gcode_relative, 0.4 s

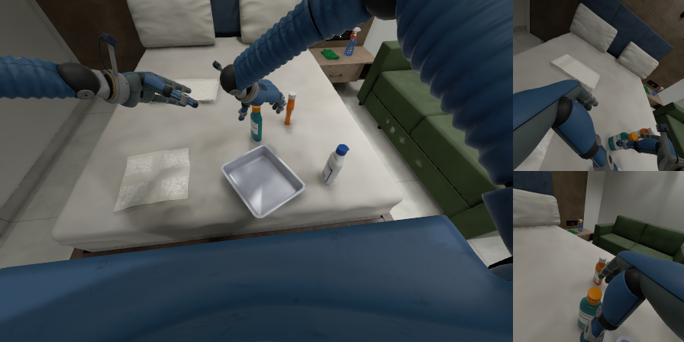R 836 -103 193, 35 7 -94, 40 -91 8, 144, tips 26 -10 198, 37 160 200, 7 160 200, -22 161 194. L 766 172 320, 11 -85 -52, -90 -30 31, 154, tips 26 17 196, 37 -167 199, 7 -168 200, -22 -169 194. Camera 94 -6 734, 58 -7 -81, -12 -99 0

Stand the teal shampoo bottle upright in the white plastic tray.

T1 G91 G1 X0.3 Y-0.1 Z-3.6 A0.0 B0.0 C0.0 S143.4
